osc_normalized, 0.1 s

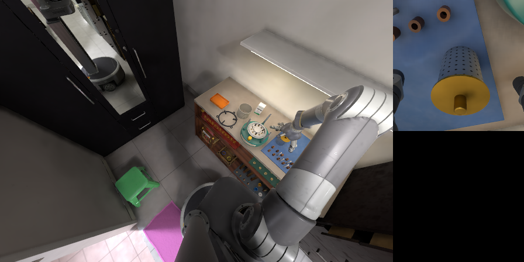R 683 -23 65, 17 -12 -98, 58 82 0, 144, tips 0 -84 179, 30 113 166, 0 84 180, -30 114 165. Base. Camera -10 198 905, 37 30 -88, 64 -77 0

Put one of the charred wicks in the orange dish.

[0.000, 0.000, 0.000, 0.000, 0.000, 0.000, -1.00, 0.000, -0.009, -0.002, 0.000, 0.024, -0.022, 0.000, 0.000, 0.000, 0.000, 0.008, -0.007, 0.000, 0.000, 0.000]
